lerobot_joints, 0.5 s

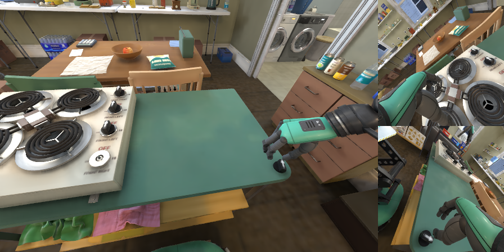R joints 81 112 -73 130 126 -58 -61, 351 -318 861, 2 1 -100, 37 93 2, 29, tips 15 25 125, 24 68 125, 7 69 125, -10 40 66, -21 39 60. L joints 89 82 -47 109 81 -84 25, 517 380 1024, 0 0 -100, -100 0 0, 96, tips 15 12 123, 21 -106 124, 4 -106 125, -13 -107 122, -28 -104 102. Torso joints 155. Base. Head -10 33. Camera 192 -16 1194, 67 -14 -73, -17 -98 4
{"right_j1.pos": 80.5, "right_j2.pos": 111.8, "right_j3.pos": -72.6, "right_j4.pos": 130.2, "right_j5.pos": 126.0, "right_j6.pos": -57.9, "right_j7.pos": -60.6, "right_grip.pos": 30, "right_thumb_x.pos": 15.1, "right_thumb_y.pos": 24.8, "right_thumb_z.pos": 124.7, "right_index_x.pos": 23.8, "right_index_y.pos": 68.4, "right_index_z.pos": 125.3, "right_middle_x.pos": 6.6, "right_middle_y.pos": 68.7, "right_middle_z.pos": 125.4, "right_ring_x.pos": -10.0, "right_ring_y.pos": 40.2, "right_ring_z.pos": 66.1, "right_little_x.pos": -21.2, "right_little_y.pos": 38.8, "right_little_z.pos": 59.9, "left_j1.pos": 89.1, "left_j2.pos": 82.1, "left_j3.pos": -47.1, "left_j4.pos": 109.4, "left_j5.pos": 81.3, "left_j6.pos": -84.0, "left_j7.pos": 25.2, "left_grip.pos": 100, "left_thumb_x.pos": 15.0, "left_thumb_y.pos": 12.0, "left_thumb_z.pos": 123.1, "left_index_x.pos": 21.1, "left_index_y.pos": -105.7, "left_index_z.pos": 124.2, "left_middle_x.pos": 4.0, "left_middle_y.pos": -106.2, "left_middle_z.pos": 125.3, "left_ring_x.pos": -12.5, "left_ring_y.pos": -106.9, "left_ring_z.pos": 121.5, "left_little_x.pos": -28.1, "left_little_y.pos": -104.4, "left_little_z.pos": 102.2, "t1.pos": 155.3, "forward.pos": 0.0, "left.pos": 0.0, "turn_left.pos": 0.0, "pan.pos": -9.9, "tilt.pos": 33.0}

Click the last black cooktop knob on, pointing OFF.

{"right_j1.pos": 80.6, "right_j2.pos": 115.1, "right_j3.pos": -75.1, "right_j4.pos": 127.8, "right_j5.pos": 128.5, "right_j6.pos": -58.8, "right_j7.pos": -66.4, "right_grip.pos": 30, "right_thumb_x.pos": 15.3, "right_thumb_y.pos": 24.8, "right_thumb_z.pos": 124.8, "right_index_x.pos": 23.8, "right_index_y.pos": 68.1, "right_index_z.pos": 125.3, "right_middle_x.pos": 6.6, "right_middle_y.pos": 68.8, "right_middle_z.pos": 125.4, "right_ring_x.pos": -10.0, "right_ring_y.pos": 40.4, "right_ring_z.pos": 65.9, "right_little_x.pos": -21.3, "right_little_y.pos": 39.2, "right_little_z.pos": 59.4, "left_j1.pos": 89.1, "left_j2.pos": 82.1, "left_j3.pos": -47.1, "left_j4.pos": 109.4, "left_j5.pos": 81.3, "left_j6.pos": -84.0, "left_j7.pos": 25.2, "left_grip.pos": 100, "left_thumb_x.pos": 15.0, "left_thumb_y.pos": 12.0, "left_thumb_z.pos": 123.1, "left_index_x.pos": 21.1, "left_index_y.pos": -105.7, "left_index_z.pos": 124.2, "left_middle_x.pos": 4.0, "left_middle_y.pos": -106.2, "left_middle_z.pos": 125.3, "left_ring_x.pos": -12.5, "left_ring_y.pos": -106.9, "left_ring_z.pos": 121.5, "left_little_x.pos": -28.1, "left_little_y.pos": -104.4, "left_little_z.pos": 102.2, "t1.pos": 155.2, "forward.pos": 0.0, "left.pos": -0.1, "turn_left.pos": 0.0, "pan.pos": -9.9, "tilt.pos": 32.9}
